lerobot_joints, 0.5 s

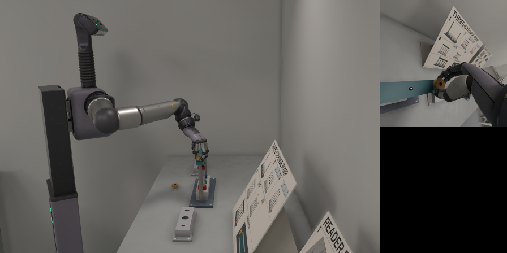R joints 90 103 92 122 -125 -94 93, 354 -458 189, 0 2 -100, 25 -97 -2, 21, tips 13 22 104, 20 57 105, 5 56 105, -8 34 48. Torso joints 808. Base. Camera -210 -1712 604, 38 90 -21, 92 -40 -4
{"j1.pos": 89.6, "j2.pos": 103.3, "j3.pos": 91.7, "j4.pos": 122.5, "j5.pos": -125.2, "j6.pos": -93.6, "j7.pos": 93.1, "grip.pos": 27, "thumb_x.pos": 12.6, "thumb_y.pos": 22.3, "thumb_z.pos": 104.4, "index_x.pos": 20.3, "index_y.pos": 56.6, "index_z.pos": 105.4, "middle_x.pos": 4.5, "middle_y.pos": 55.9, "middle_z.pos": 104.8, "ring_x.pos": -8.2, "ring_y.pos": 34.5, "ring_z.pos": 47.9, "t1.pos": 808.0, "forward.pos": 0.0, "left.pos": 0.0, "turn_left.pos": 0.0}

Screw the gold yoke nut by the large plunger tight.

{"j1.pos": 90.7, "j2.pos": 105.0, "j3.pos": 90.7, "j4.pos": 123.8, "j5.pos": -126.4, "j6.pos": -90.8, "j7.pos": 89.1, "grip.pos": 36, "thumb_x.pos": 12.5, "thumb_y.pos": 20.2, "thumb_z.pos": 104.4, "index_x.pos": 20.2, "index_y.pos": 60.3, "index_z.pos": 105.3, "middle_x.pos": 4.5, "middle_y.pos": 59.8, "middle_z.pos": 104.8, "ring_x.pos": -8.2, "ring_y.pos": 33.5, "ring_z.pos": 48.9, "t1.pos": 808.1, "forward.pos": 0.0, "left.pos": 0.0, "turn_left.pos": 0.0}
